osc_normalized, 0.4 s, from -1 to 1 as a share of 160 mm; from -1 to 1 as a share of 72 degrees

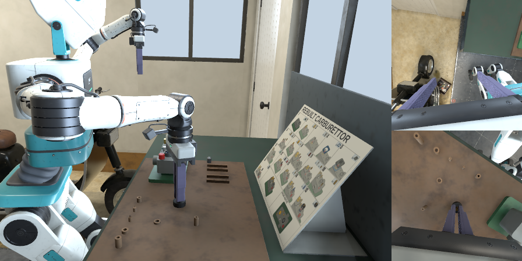R 413 -359 43, 1 0 -100, -11 99 0, 9. L 336 414 318, 0 0 -100, 0 -100 0, 128. Base. Camera 293 -1062 455, 21 93 -29, 98 -22 2

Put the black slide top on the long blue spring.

[-0.005, 0.100, 0.240, -0.001, 0.001, 0.065, 0.91, 0.000, 0.000, 0.000, 0.000, 0.000, 0.000, -1.00, 0.000, 0.000, 0.000]
